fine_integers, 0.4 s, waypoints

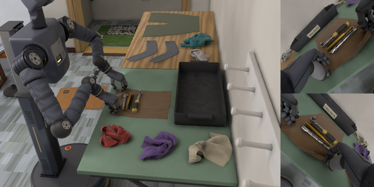R 380 -32 15, 0 1 -100, 98 18 1, 0, tips 16 48 120, 17 61 125, 4 57 124, -13 54 122, -28 56 109. L 373 171 14, 5 -1 -100, -99 10 -5, 16, tips 16 -34 122, 21 -64 124, 4 -67 124, -13 -65 122, -28 -67 109. Base. Camera 801 -1345 1019, -16 82 -55, 99 15 -6
37952,-3194,1482,-20146,-24098,-124,0,1570,4824,11997,1693,6140,12541,440,5704,12399,-1250,5397,12200,-2806,5615,10938,37345,17059,1388,-20797,23095,-666,1609,1579,-3446,12186,2093,-6407,12389,418,-6705,12404,-1279,-6464,12162,-2766,-6661,10941,0,0,0

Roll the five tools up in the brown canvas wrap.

37996,-3323,1319,-20173,-24077,-66,0,1968,7193,10655,1949,3983,11700,494,4806,11991,-1251,5386,12199,-2797,5611,10939,37380,16996,1188,-20797,23096,-672,2785,1545,-2454,12489,2081,-6849,12547,430,-6960,12572,-1278,-6915,12163,-2769,-7171,10942,-9,0,2
